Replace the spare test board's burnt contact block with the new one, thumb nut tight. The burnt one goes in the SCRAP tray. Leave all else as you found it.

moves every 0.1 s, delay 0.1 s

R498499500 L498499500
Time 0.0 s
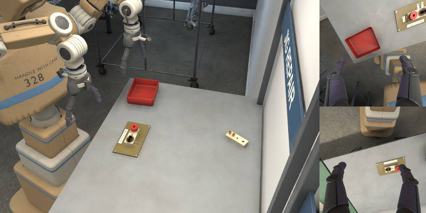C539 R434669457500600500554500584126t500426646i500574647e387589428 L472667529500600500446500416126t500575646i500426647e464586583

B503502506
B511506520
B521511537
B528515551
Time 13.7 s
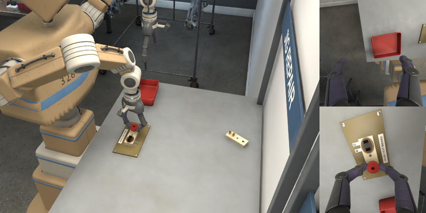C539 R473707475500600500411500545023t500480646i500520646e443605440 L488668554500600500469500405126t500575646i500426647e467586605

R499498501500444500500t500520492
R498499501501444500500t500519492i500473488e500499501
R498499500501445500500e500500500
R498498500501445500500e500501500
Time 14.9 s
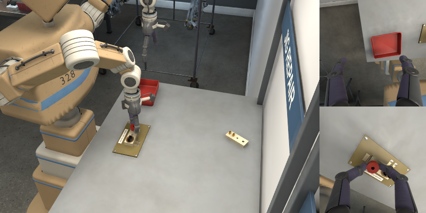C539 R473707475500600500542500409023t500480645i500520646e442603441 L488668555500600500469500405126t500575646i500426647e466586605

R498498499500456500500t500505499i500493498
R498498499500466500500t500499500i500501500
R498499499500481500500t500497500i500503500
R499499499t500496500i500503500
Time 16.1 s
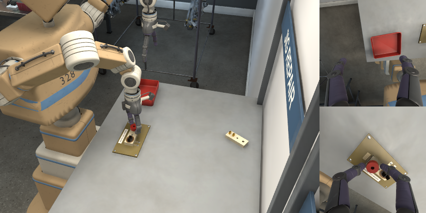C539 R473706475499600500534500406035t500474646i500526647e442604441 L488668554500600500469500405126t500575646i500426647e467586605

R498498499500555500500
R499499499500555500500
R499499499499555500500
R499499500499554500500
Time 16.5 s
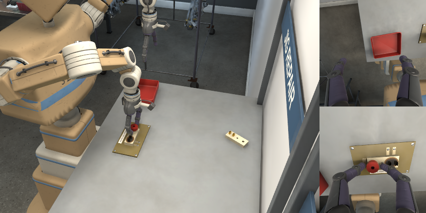C539 R473706475500600500453500412035t500474646i500526647e444608437 L488668554500600500469500405126t500575646i500426647e467586605

R499499500500554500500
R498499499500555500500
R499499499500556500500
R499499499500555500500e503510498
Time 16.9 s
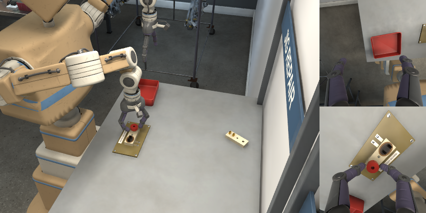C539 R473706475500600500403500475035t500474646i500526647e445613434 L488668554500600500469500405126t500575646i500426647e466586605

R499499499499554500500
R498498500500556500500e501502501
R498499500500556500500
R499499499500555500500e500499501
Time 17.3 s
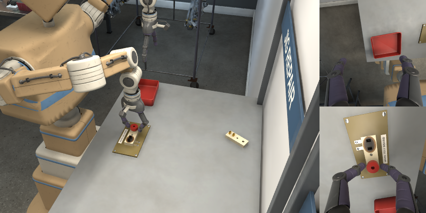C539 R473706475500600500416500554035t500474646i500526647e446616433 L488667554500600500469500405126t500575646i500426647e467586605

R499499499500554500500
R499498500500555500500e500499503
R498499500500556500500
R498499499500554500500e500499503
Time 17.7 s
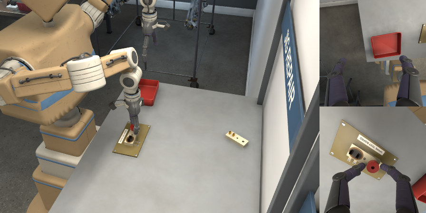C539 R473706475500600500483500599035t500474646i500526647e446616433 L488668554500600500469500405126t500575646i500426647e467586605

R499499499500555500500
R499498499500556500500e500500501
R498499499500555500500e500500501
R499499500500553500500t500505500i500495500e501502501
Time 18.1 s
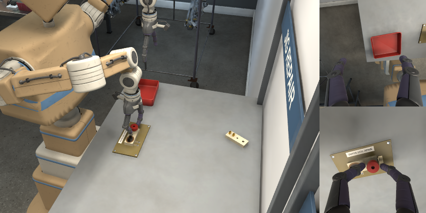C539 R473706475500600500553500585035t500474646i500526647e446616433 L488668554500600500469500405126t500575646i500426647e467586605

R499499500500545500500
R499499499500535500500t500505500i500495500
Rt500501500i500499500
R498499500500499500500t500511496i500484494e499496501
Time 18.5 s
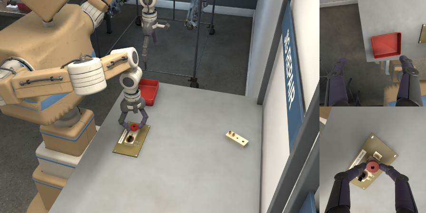C539 R473706475500600500595500531027t500478646i500522647e447618432 L488668554500600500469500405126t500575646i500426647e467586605

R498498500500482499500t500522491i500470486
R499498500500470499500t500526488i500464481
R499498500500458500500t500524489i500466482
R498498500500449500500i500466483
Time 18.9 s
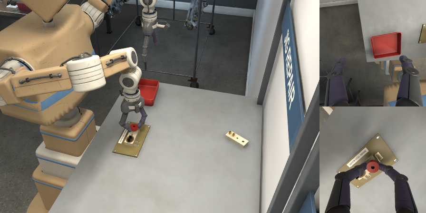C539 R473707475500600500580500560023t500480645i500519646e446616433 L488668554500600500469500405126t500575646i500426647e467586605

R498498500500446500500t500523490i500468484e497489505
R498498500500445500500t500522491i500469485
R498498500500446500500t500521491i500470486
R498498499500446500500
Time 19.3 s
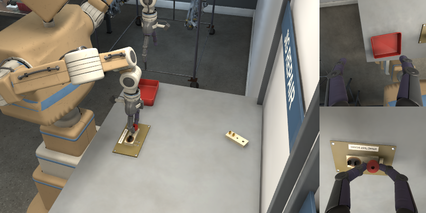C539 R473707475500600500513500599023t500480645i500520646e445612435 L488668555500600500469500405126t500575646i500426647e466586605

R498498499500444500500e497489507
R498498499500445501500t500520492i500471487
R498498499500445500500
R498498498501446500500e496490508
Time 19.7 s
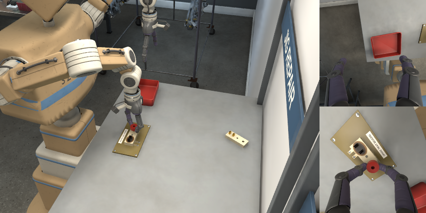C539 R473706475500600500436500577023t500480645i500520646e444607438 L488668555500600500469500405126t500575646i500426647e467586605

R498498498500446500500
R499498498500445500500
R499498498500444500500e499497504
R499498498500446500500t500519492i500472487e500501500
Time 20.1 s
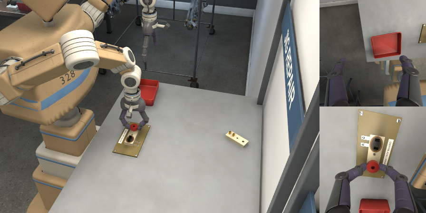C539 R473706475499600500400499505023t500480645i500520646e442603441 L488668555500600500469500405126t500575646i500426647e467586605

R499498498500446500500i500473488
R499498498500445500500t500518493e500500500
R499498498500446499500
R499498498500445499500e501501499
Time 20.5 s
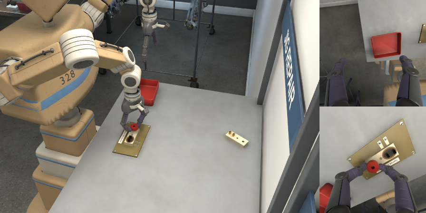C539 R473706475499600500429499430023t500480645i500520646e442603442 L488667555500600500469500405126t500575646i500426647e466586605

R499498498500446500500
R500498498500445500500e501502500
R500498498500445500500e501503498
R500498499501445500500
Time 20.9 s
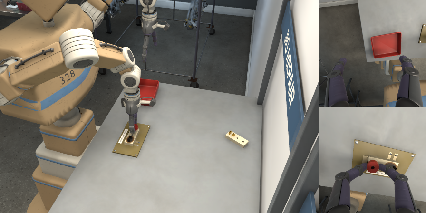C539 R473706475500600500503500400023t500480646i500520646e442603442 L488668555500600500469500405126t500575646i500426647e467586605

R500498499501446500500i500475489e500500500
R500498499500446499500t500514495i500481493
R500498499500455499500t500505499i500493498
R500498499500467500500t500499500i500501500
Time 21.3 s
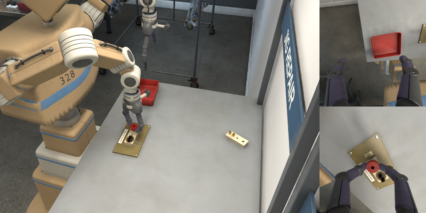C539 R473706475500600500573500432024t500479646i500520646e441602442 L488667554500600500469500405126t500575646i500426647e467586605

R500499499500482500500t500497500i500503500
R499499500t500496500i500504500
hold
hold
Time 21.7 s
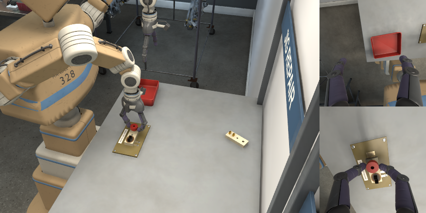C539 R473706475500600500587500450031t500475646i500523646e441601444 L488668554500600500469500405126t500575646i500426647e467586605

R499499499500514500500i500502500
R499499499500530500500t500499500
R499499499500543500500
R498499499500551500500i500501500
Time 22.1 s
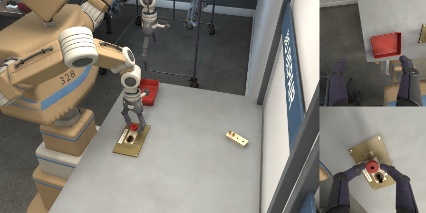C539 R473706475500600500568500427034t500474646i500525646e441602443 L488668554500600500469500405126t500575646i500426647e467586605

R498499500500554499500
R499498500500555499500
R499498500500555500500
R499499500500555500500
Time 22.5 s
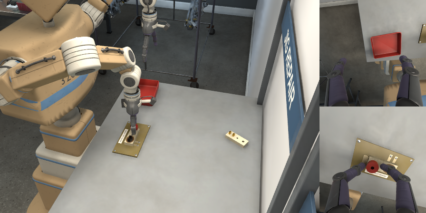C539 R473706475500600500493500400035t500474646i500526646e443606438 L488668554500600500469500405126t500575646i500426647e467586605

R498499499499554500500
R498499499499555500500
R499499500500554500500
R499499500500555500500
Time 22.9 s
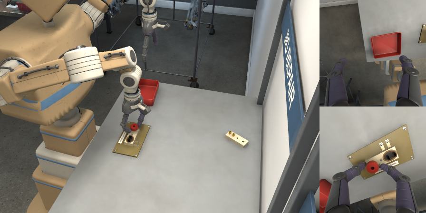C539 R473706475500600500422500437036t500474646i500526646e445611435 L488668554500600500469500405126t500575646i500426647e467586605

R499499500500556500500
R498499500500556500500e503510498
R498499499499556500500e501503500
R498499499499555500500e500500500
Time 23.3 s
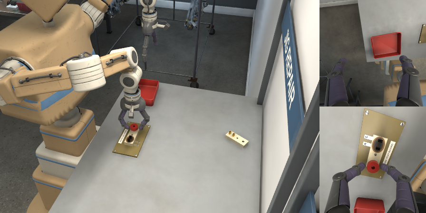C539 R473706475500600500401500515036t500474646i500526646e446616433 L488667554500600500469500405126t500575646i500426647e467586605

R498499500500555500500e500500501
R499499499500555500500e500500500
R499499499500554500500e500499501
R499498500500555500500
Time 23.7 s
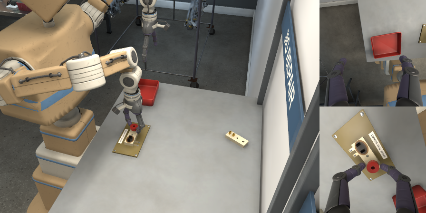C539 R473706475500600500444500583036t500474646i500526646e446616433 L488667554500600500469500405126t500575646i500426647e466586605

R498498500500555500500e501504500
R498499499500555500500e500500501
R499499499500554500500e500499501
R499499500500555500500e500499501
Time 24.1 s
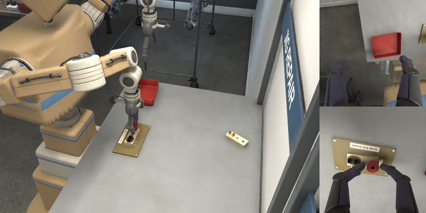C539 R473706475500600500514500599036t500474646i500526646e446616433 L488668554500600500469500405126t500575646i500426647e467586605

R498499500500555500500
R498499499500554500500t500506500i500495500e500500501
R499499499500545500500
R499498500500535500500t500506500
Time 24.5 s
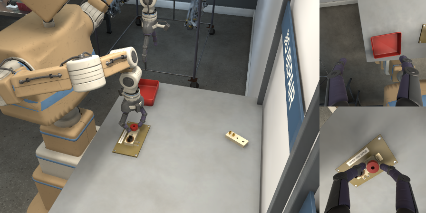C539 R473706475500600500586500551031t500476646i500524646e446616433 L488668554500600500469500405126t500575646i500426647e467586605

R499499500500517500500t500501499i500496500
R499499499500499499500t500510496i500487495
R499499499500482499500t500519492i500474489
R499498499500469500500t500524489i500469484
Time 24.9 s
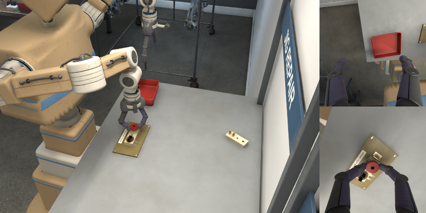C539 R473706475500600500593500536024t500479646i500520646e446617433 L488668554500600500469500405126t500575646i500426647e466586605

R499498500500458500500t500523490i500470485e498490505
R499498500500450500500t500523490i500469485
R499498500500446500500i500470486
R499498500500445500500
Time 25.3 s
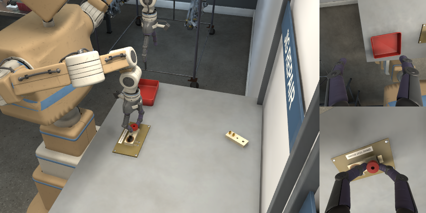C539 R473706475500600500552500585022t500480645i500519645e446613434 L488667554500600500469500405126t500575646i500426647e467586605

R499498500501445500500e496488506
R499498499501445500500
R499498499500445500500
R499498500500445500500t500521491i500470486
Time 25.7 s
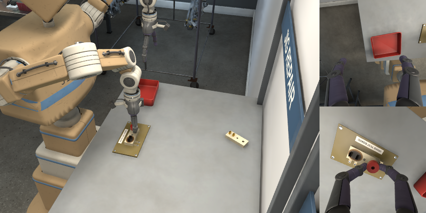C539 R473706475500600500472500596022t500481645i500520646e444609436 L488668554500600500469500405126t500575646i500426647e467586605

R499498500500446500500
R498498500501445500500t500520492i500471487e496489509
R498498500501445500500i500472487
R498498499500445500500
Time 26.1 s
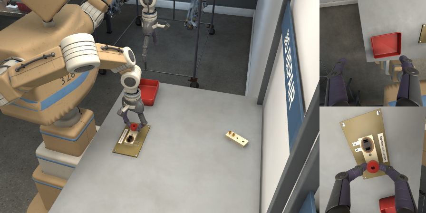C539 R473706475499600500411499545023t500480645i500520646e443605440 L488667554500600500469500405126t500575646i500426647e467586605

R499498499500445499500t500520492e499498503
R499498499500445500500e501503498
R499498499501445500500
R499498499501445500500t500519492i500473488e500500500
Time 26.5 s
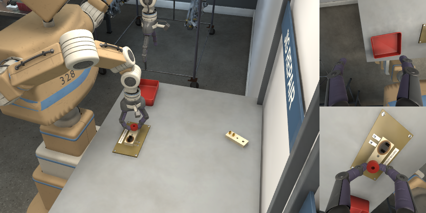C539 R473706475499600500406499465023t500481645i500520646e442603441 L488668555500600500469500405126t500575646i500426647e467586605

R498498499500446500500e501502500
R499498499500446500500
R499498499500446500500i500474489e501501500
R499498499500445499500
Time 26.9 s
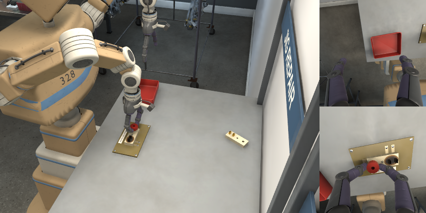C539 R473706475499600500463500407023t500480646i500520646e441602442 L488668555500600500469500405126t500575646i500426647e466586605

R499498499501446500500t500518493e501502499
R499498499500446500500e501503498
R499498499500446500500
R499498499500446500500t500514495i500480492
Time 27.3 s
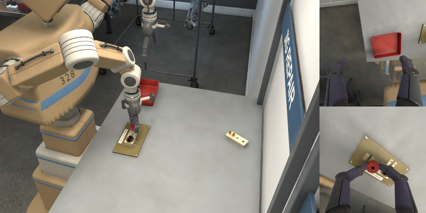C539 R473706475500600500541500409023t500480646i500520646e442603441 L488668554500600500469500405126t500575646i500426647e467586605

R499498499500454500500t500505498i500493498
R499498499501467500500t500499500i500501500
R499499499501481500500t500497500i500503500
Rt500496500i500504500
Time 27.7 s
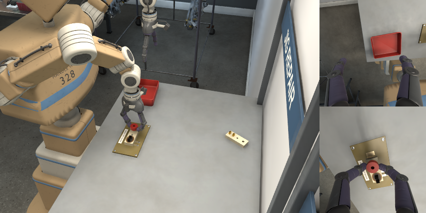C539 R473706475500600500586500448026t500478646i500521646e440600444 L488668555500600500469500405126t500575646i500426647e467586605

hold
hold
R499498500500515500500t500499500i500502500
R499498500500531500500t500499500
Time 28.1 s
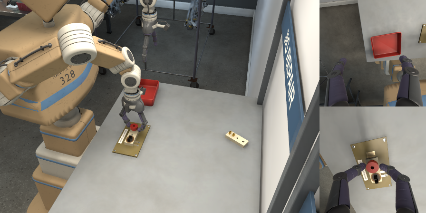C539 R473706475500600500586500448033t500475646i500524646e440600444 L488668554500600500469500405126t500575646i500426647e467586605

R498499500500543500500
R498499499499551499500t500499500
R498499499499553500500
R499499500500555500500
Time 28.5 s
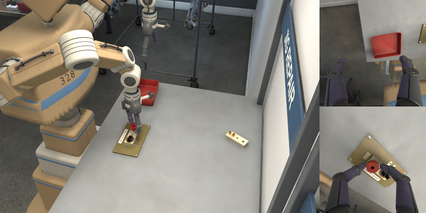C539 R473706475500600500544500410035t500474646i500525646e442603441 L488668554500600500469500405126t500575646i500426647e467586605

R499499500500555500500
R498499499500555500500
R499499499499556500500
R499499500499554500500
